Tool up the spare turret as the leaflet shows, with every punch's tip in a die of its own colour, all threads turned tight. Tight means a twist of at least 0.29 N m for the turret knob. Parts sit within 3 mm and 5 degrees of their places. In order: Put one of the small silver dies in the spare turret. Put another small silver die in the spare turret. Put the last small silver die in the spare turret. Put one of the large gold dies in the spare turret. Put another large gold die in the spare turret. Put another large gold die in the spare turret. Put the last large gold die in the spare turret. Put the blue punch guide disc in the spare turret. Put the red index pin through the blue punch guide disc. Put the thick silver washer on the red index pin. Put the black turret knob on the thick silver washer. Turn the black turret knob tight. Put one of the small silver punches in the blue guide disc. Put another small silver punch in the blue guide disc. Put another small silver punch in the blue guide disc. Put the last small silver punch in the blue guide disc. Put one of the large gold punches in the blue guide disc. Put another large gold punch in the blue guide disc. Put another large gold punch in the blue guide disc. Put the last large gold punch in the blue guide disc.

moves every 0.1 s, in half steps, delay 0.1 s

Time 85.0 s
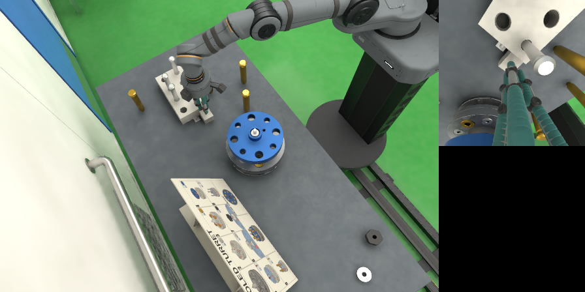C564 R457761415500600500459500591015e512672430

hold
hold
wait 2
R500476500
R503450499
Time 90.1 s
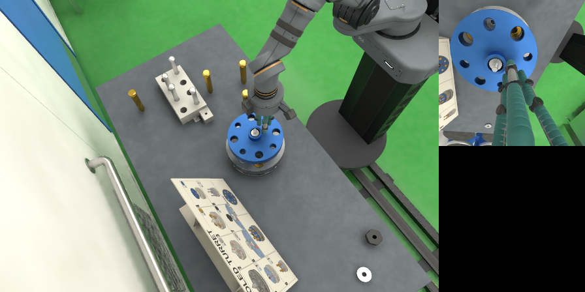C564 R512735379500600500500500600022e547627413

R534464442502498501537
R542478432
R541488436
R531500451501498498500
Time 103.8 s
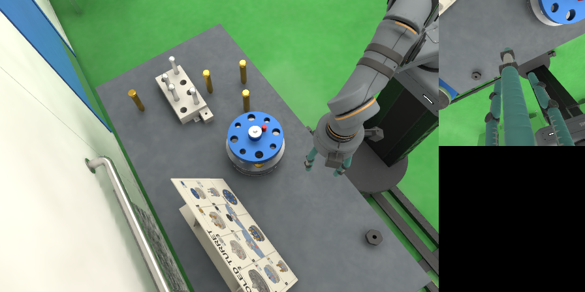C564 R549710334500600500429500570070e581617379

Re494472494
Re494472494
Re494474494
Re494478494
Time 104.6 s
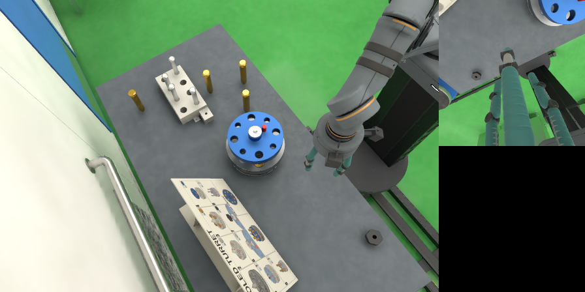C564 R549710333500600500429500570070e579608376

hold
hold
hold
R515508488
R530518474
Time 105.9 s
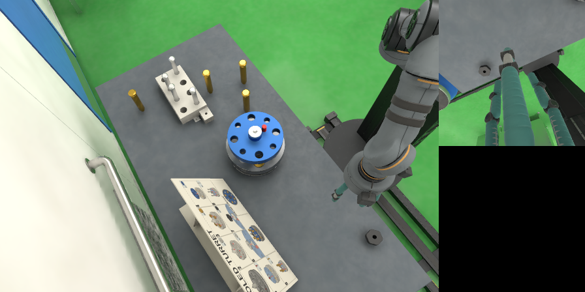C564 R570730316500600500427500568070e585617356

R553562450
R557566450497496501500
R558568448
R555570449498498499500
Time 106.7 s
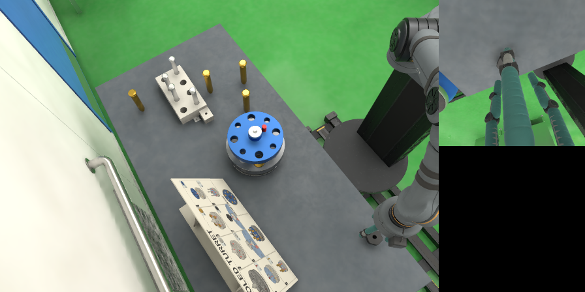C564 R592759295500600500424500565070e597639332

R507522492
hold
hold
hold
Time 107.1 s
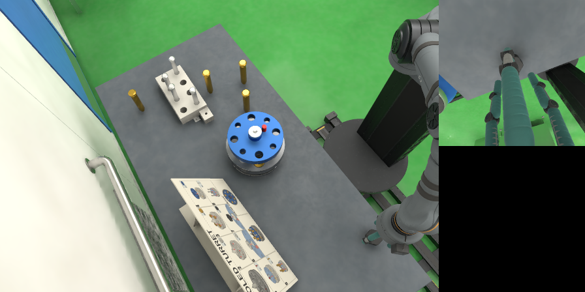C564 R595764293500600500424500565070e598644329

R501518503
R502536505500498500490
R503542503
R500536500500500500500
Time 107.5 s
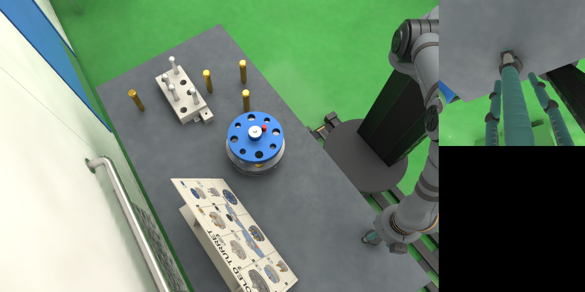C564 R595767294500600500424500565070e598647328

R500522500
R500508500
hold
R500500500500500500479
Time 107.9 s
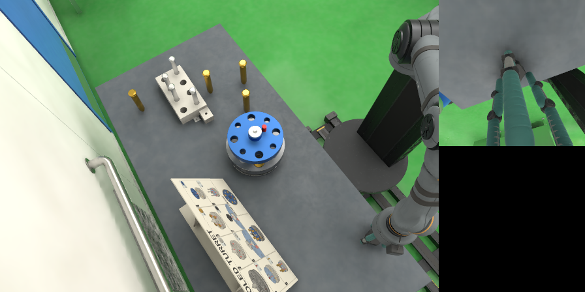C564 R595773294500600500424500565060e598651326

hold
hold
hold
hold
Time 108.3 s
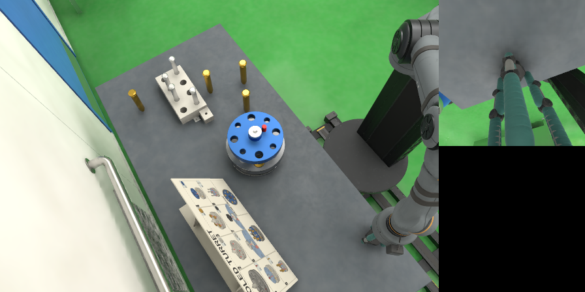C564 R595773294500600500424500565048e598651326

hold
hold
hold
R494478504500496500500
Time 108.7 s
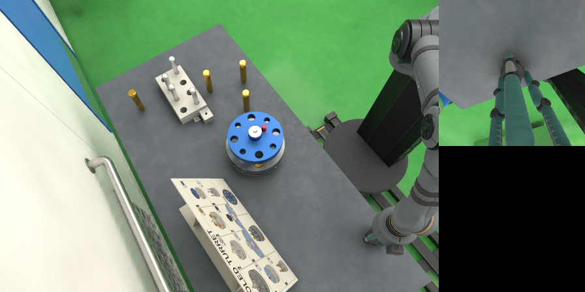C564 R595773294500600500424500565046e598651326

R487456513500488500500
R469446529500478500500
R450450546500470500500
R439454555502464501500
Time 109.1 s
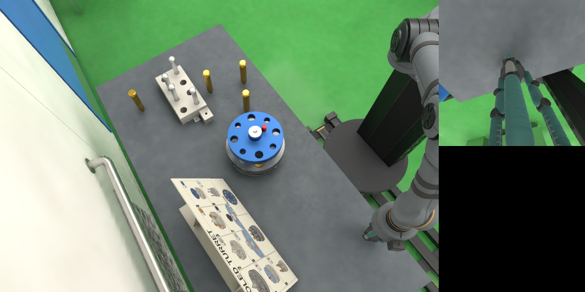C564 R592766297500600499418500557046e596644330

R434458558503464499500
R436462558503464499500
R435464560502464501500
R433466560502464501500
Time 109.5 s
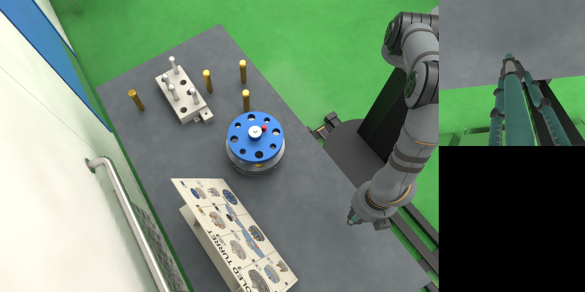C564 R579758307500600499407500537046e586634341

R433466559502464501500
R431468559502464501500
R432468561502464501500
R432468561500464500500
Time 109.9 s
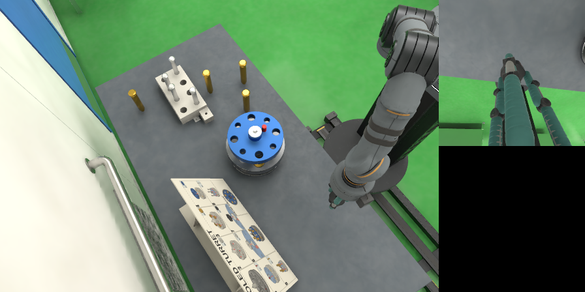C564 R565750320500600499400500510046e577628353

R433468559500464500500
R433468559502464501500
R431468559502464501500
R431466559502464501500
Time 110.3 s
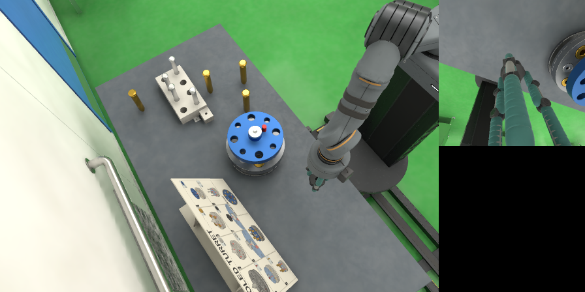C564 R550743333500600499401500483046e569623366

R432468561502464501500
R432468561500464500500
R433468559500464500500
R431468559500464500500
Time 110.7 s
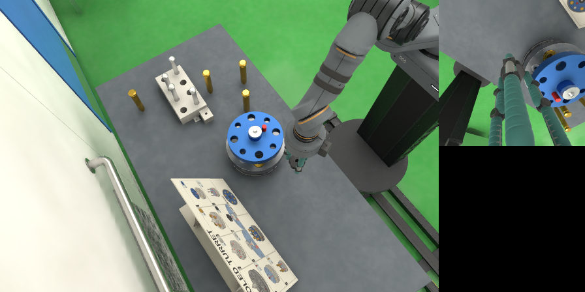C564 R534735348500600499411500454046e563620378

R431470559502464501500
R432472561502464501500
R432474561500464500500
R432480561499464502500
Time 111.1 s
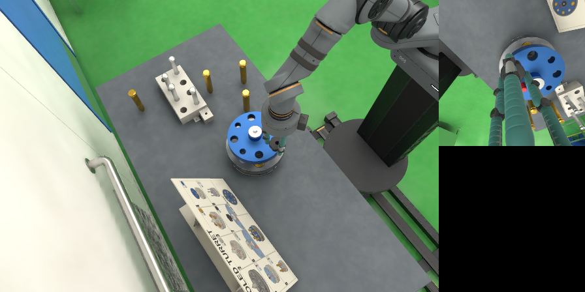C564 R519728361500600500427500432046e557619389

R436486558499466502500
R449500544502472501500
R465510528502480501500
R483510511
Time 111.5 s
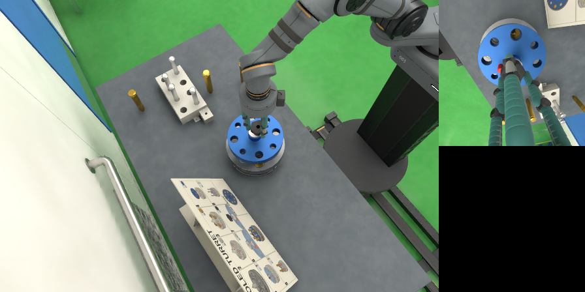C564 R506725373501600499446500416046e550622396

hold
R502500501499500502500
hold
hold
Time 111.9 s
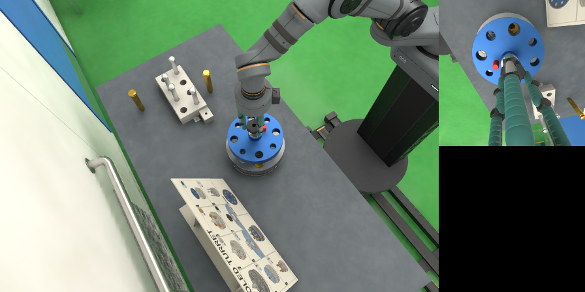C564 R503727374500600500449500414046e549624397

R500502500
R502504501
R504506501
R504506501
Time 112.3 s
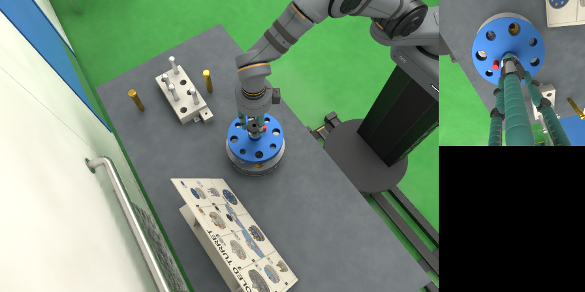C564 R504727374500600500449500414046e549624397

R502508501
R500510500
R500508500
hold
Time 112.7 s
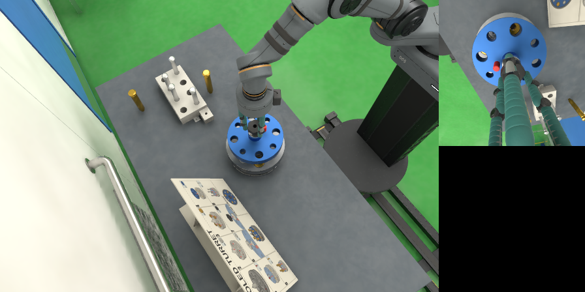C564 R504729374500600500449499414046e549624397

hold
R500504500500544500500
R500504500501590498500
R500504500501608498500
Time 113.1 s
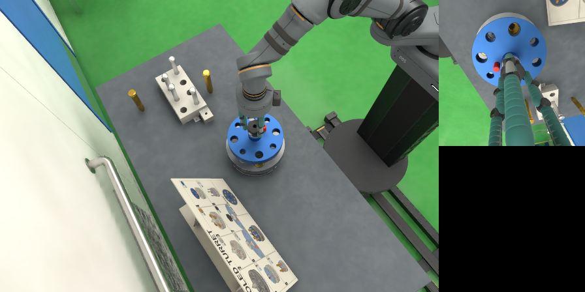C564 R504729374500600500439499421046e549624397

R500504500500610500500
R500504500500612500500
R500504500500610500500e500502500
R500504500500610500500
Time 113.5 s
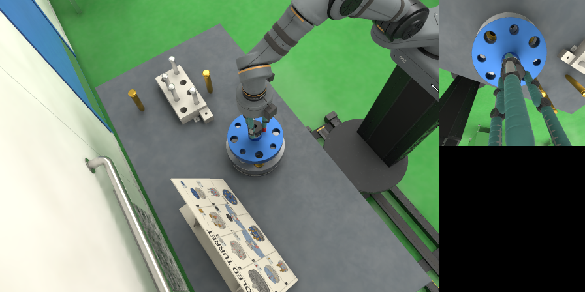C564 R504729374500600500401500490046e549623396

R500504500500610500500
R500504500500612500500
R500504500500612500500
R500504500500610500500
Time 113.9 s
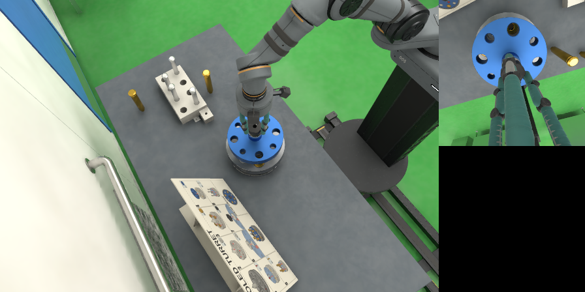C564 R504729374500600500424500565046e549623395

R500504500500610500500
R500504500500610500500
R500504500500610500500
R500504500500612500500
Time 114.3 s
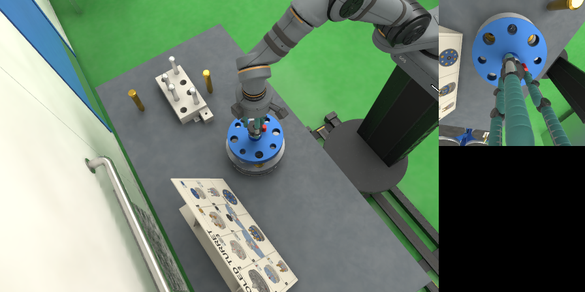C564 R504729374500600500486500599046e549623393

R500504500500612500500
R500504500500610500500
R500504500500610500500
R500504500500610500500
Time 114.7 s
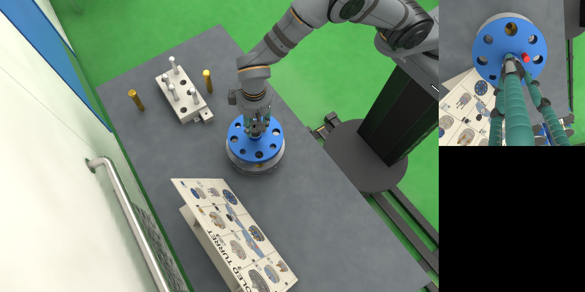C564 R504729374500600500570500571046e549622392

R500504500500610500500
R500504500500610500500
R500504500500612500500
R500504500500612500500
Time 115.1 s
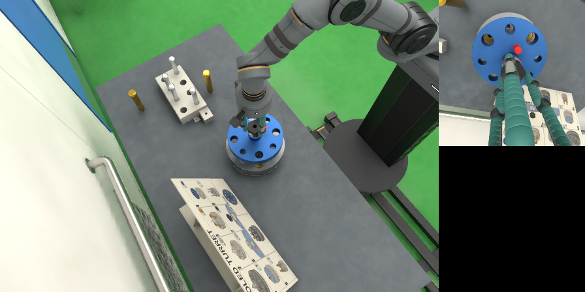C564 R504729374500600500600500508046e549622390

R500504500500610500500
R500504500500610500500
R500504500500604500500
R500504500500566500500
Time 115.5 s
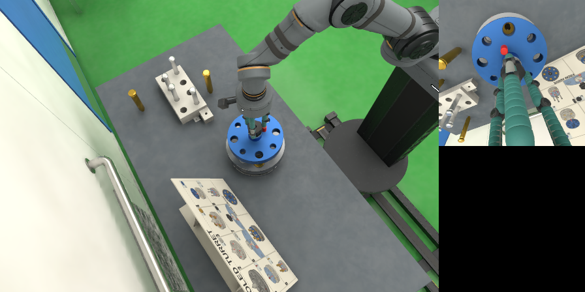C564 R504729374500600499566500425046e550622388

R500504500500524500500
hold
hold
R500504500500500500512
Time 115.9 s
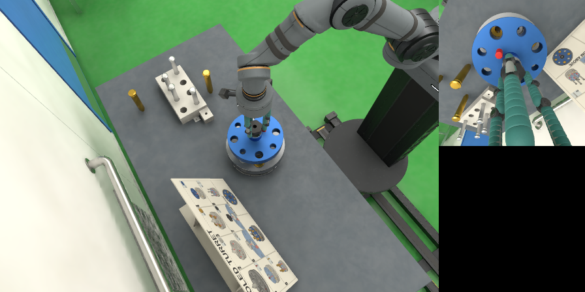C564 R504729374500600499542500409046e551623387

hold
R500502500
hold
hold
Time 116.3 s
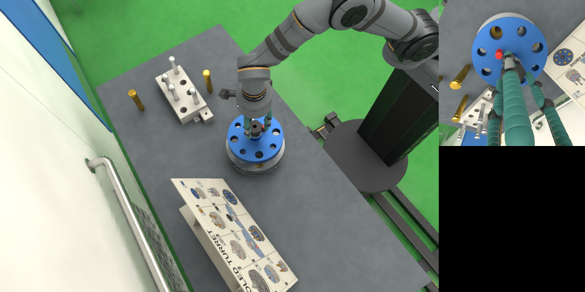C564 R504730374500600500542500409058e551623387

hold
R500500500500478500500
R500500500500434500500
R500500500500404500500
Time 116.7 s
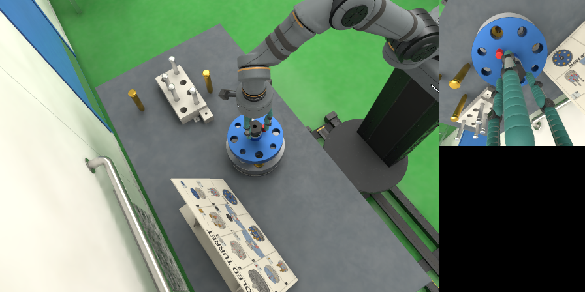C564 R504730374500600499548500412058e551623388

R500500500500394500500
R500500500500394500500
R500500500500394500500
R500500500500394500500
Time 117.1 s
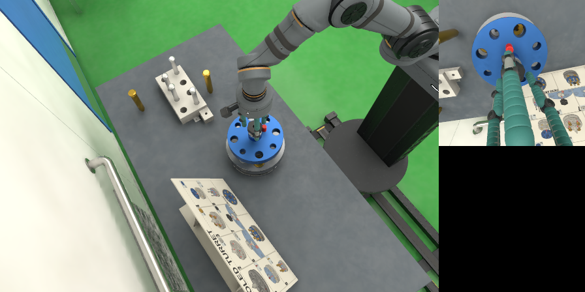C564 R504730374500600500595500469058e550622389

R500500500500394500500e495502515
R500500500500394500500
R499500502498394499500
R500500500499394497500
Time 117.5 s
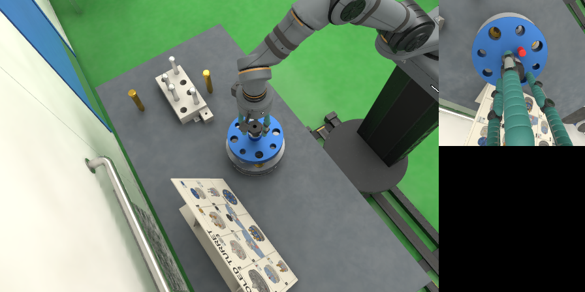C564 R504730374499600500589500546058e549622391

R501502498501394498500
R500502500500394500500
R499500502500394500500
R499498502498394499500
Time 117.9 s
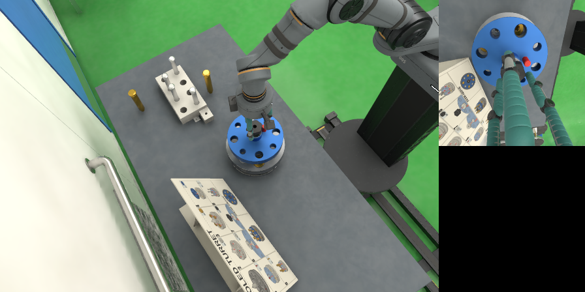C564 R504730374500600500529500596058e549623393

R500500500498394499500
R500502500500394500500
R501500498500394500500
R500500500500394500500
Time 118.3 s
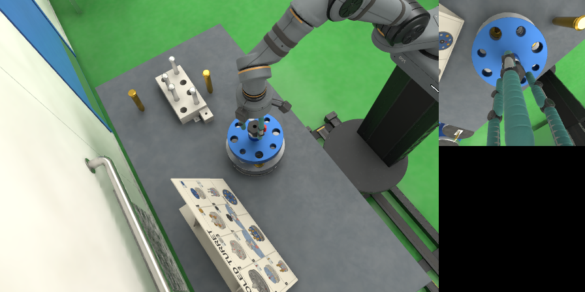C564 R504730374500600500460500592058e549623394

R500500500500394500500
R500500500500394500500
R500500500501394498500
R500500500501394498500
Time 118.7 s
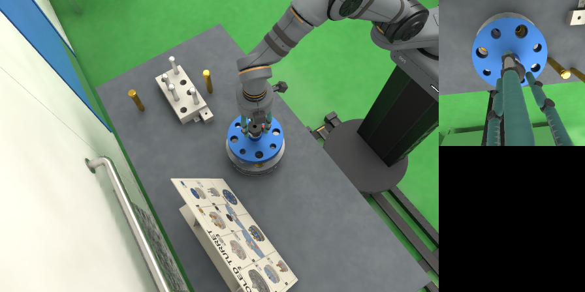C564 R504730374500600500403500526058e549624395

R500500500500394500500
R499500502500394500500
R500500500500394500500
R500500500500418500500
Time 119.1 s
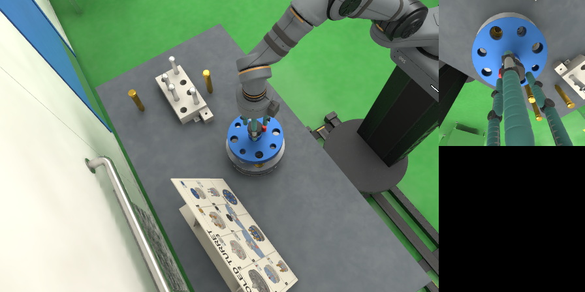C564 R504730374500600500414500449058e549624396

R500500500500460500500
hold
hold
R500500500500502500481
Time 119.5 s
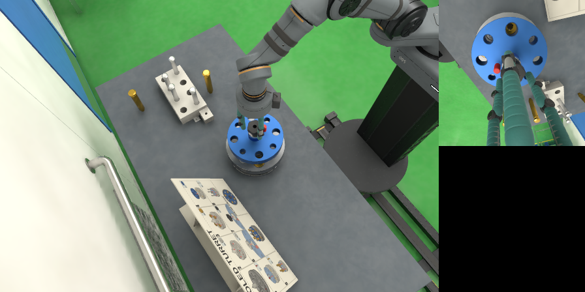C564 R504730374500600500439500421058e549625397

hold
hold
hold
hold
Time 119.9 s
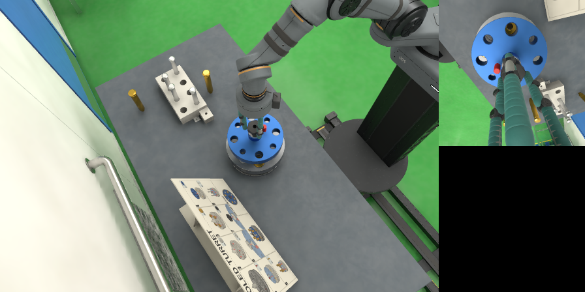C564 R504730374500600500438500421049e549625397

hold
R500500500500500500492
hold
R500500500500522500500
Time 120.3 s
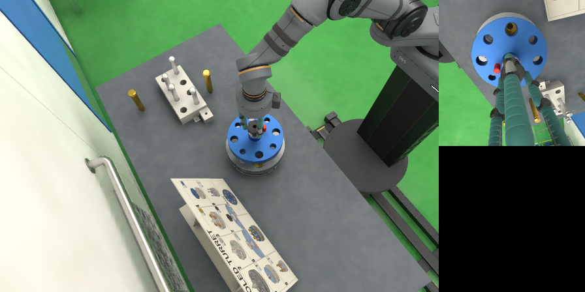C564 R504730374500600500438500421046e549625397

R500500500500564500500
R500500500500592500500
R500500500500602500500
R500500500500602500500
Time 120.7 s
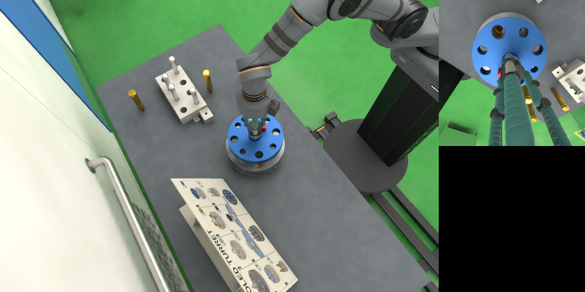C564 R504730374500600500408500460046e549624396

R500500500500602500500
R500500500500602500500
R500500500500602500500
R500500500500604500500
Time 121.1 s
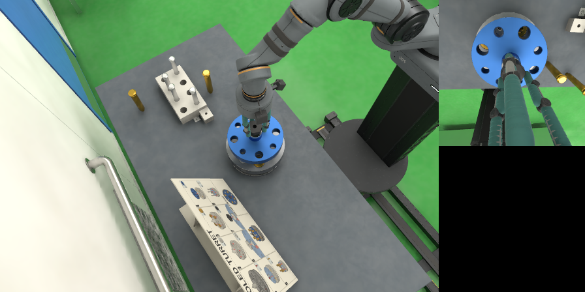C564 R504730374500600500403500526046e549624395

R500500500500604500500
R500500500500602500500e499500502
R500500500500602500500
R500500500500604500500
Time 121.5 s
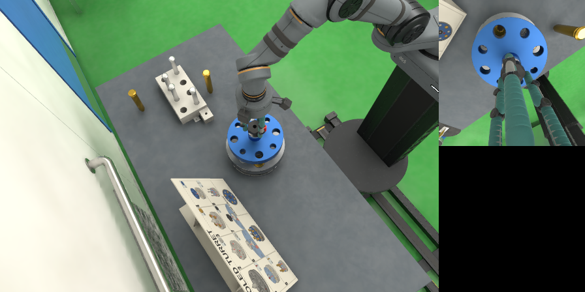C564 R504730374500600500457500590046e548623394

R500500500500604500500
R500500500500602500500
R500500500500602500500
R500500500500602500500
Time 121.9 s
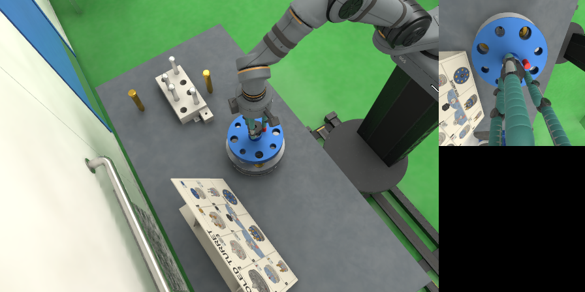C564 R504730374500600500523500597046e549623393

R500500500500602500500
R500500500500602500500
R500500500500604500500
R500500500500604500500
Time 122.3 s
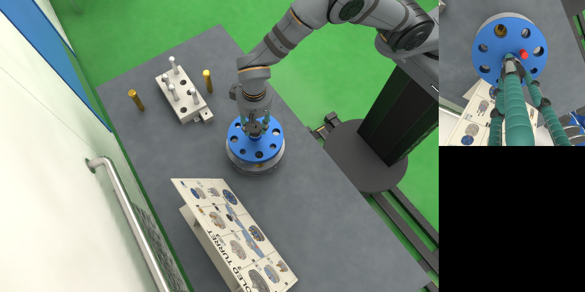C564 R504730374500600499584500554046e549622392

R500500500500602500500
R500500500500602500500
R500500500500602500500
R500500500500602500500
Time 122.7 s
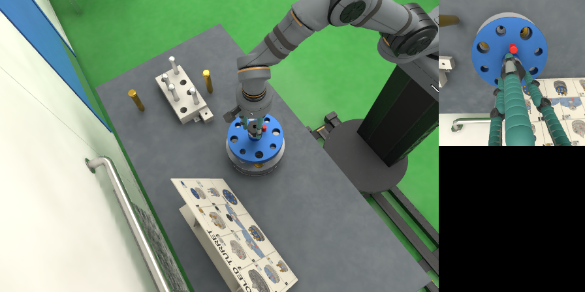C564 R504730374500600499596500471046e549622390

R500500500500602500500
R500500500500602500500
R500500500500604500500
R500500500500580500500
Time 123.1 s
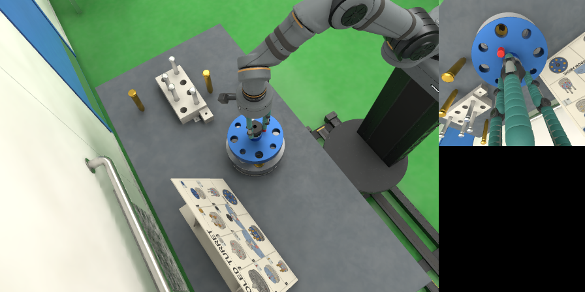C564 R504730374500600500548500412046e550623388

R500500500500538500500
R500500500500510500500
hold
hold
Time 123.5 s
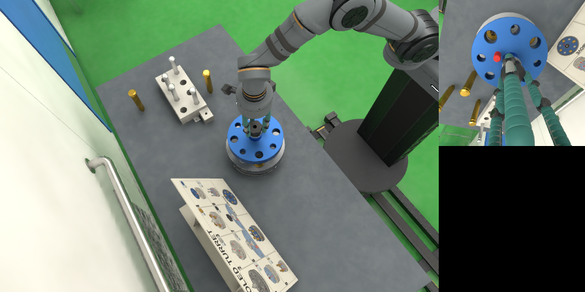C564 R504730374500600500523500403046e551623387

R500500500500500500512
hold
hold
hold
hold
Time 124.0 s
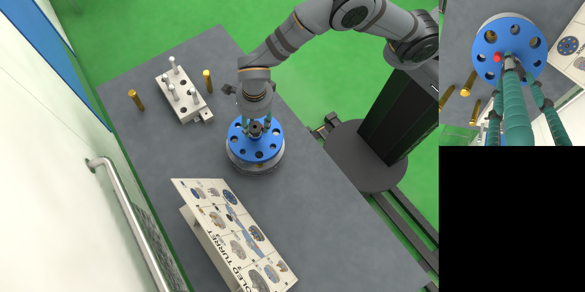C564 R504730374500600500523500403059e551623387

hold
R500500500500476500500
R500500500500436500500
R500500500500408500500
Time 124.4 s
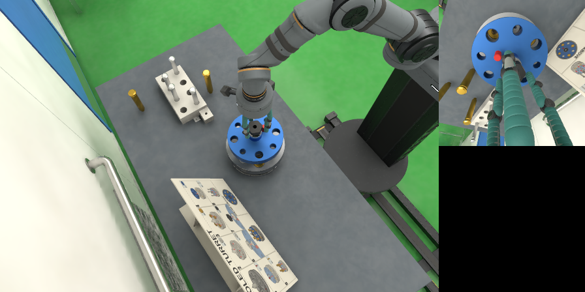C564 R504730374500600500530500404059e551623387

R500500500500398500500
R500500500501396498500
R502500501501398498500
R500500500500398500500
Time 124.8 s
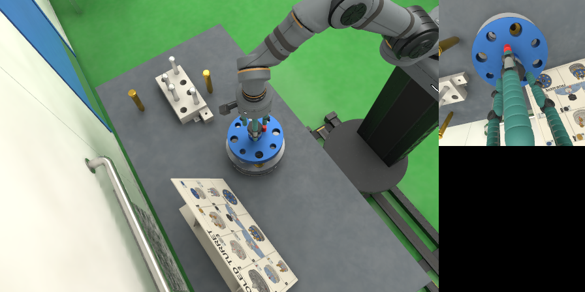C564 R504730374500600500590500457059e550623388

R500500500498398499500
R500500500498398499500
R500500500500398500500
R500500500500398500500e497502516
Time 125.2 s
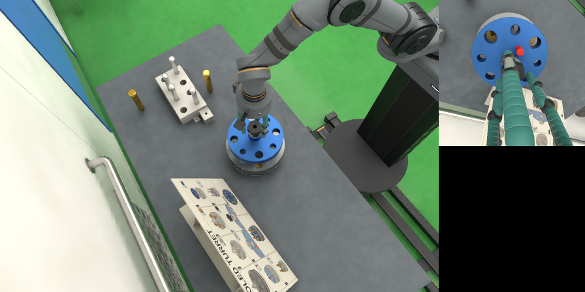C564 R504730374500600500597500522059e549622390

R500500500500398500500
R499500502498398499500
R500500500498398499500
R501502498501398498500
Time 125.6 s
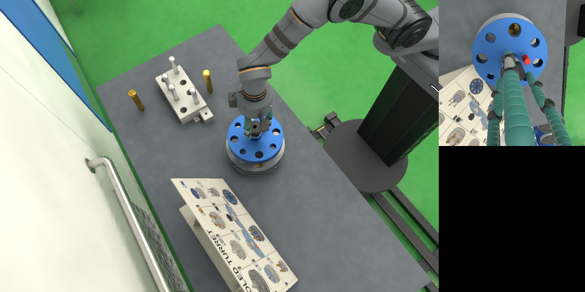C564 R504730375500600500546500589059e549623392

R500500500501398498500
R500500500500398500500
R499500502498398499500
R500500500498396499500
